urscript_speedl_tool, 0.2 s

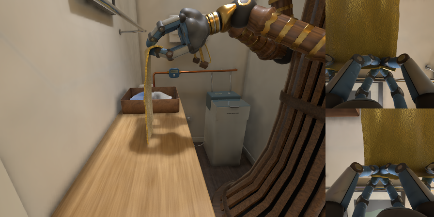R -34 6 695, -95 31 1, -23 -67 -70, 10, tips 0 -17 177, 14 -2 175, -1 12 174, -11 1 174. L -36 5 551, -95 30 1, 20 68 -71, 8, tips 0 16 176, 14 3 175, -1 -12 174, -11 -1 173. Base. Camera 1202, -1 36 93, 100 3 0

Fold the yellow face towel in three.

speedl(in_tool([0.017, -0.016, -0.022, 0.07, 0.06, -0.02]), a=5) # right
rq_move(255) # right
set_thumb([0.000, 0.005, -0.001]) # right
set_index([0.000, 0.000, 0.000]) # right
set_middle([0.000, 0.000, 0.000]) # right
set_ring([0.000, 0.000, 0.000]) # right
speedl(in_tool([0.016, 0.017, -0.017, -0.09, 0.09, 0.01]), a=5) # left
rq_move(255) # left
set_thumb([0.000, 0.000, 0.000]) # left
set_index([0.000, 0.000, 0.000]) # left
set_middle([0.000, 0.000, 0.000]) # left
set_ring([0.000, 0.000, 0.000]) # left
set_base([0.000, 0.000, 0.00])
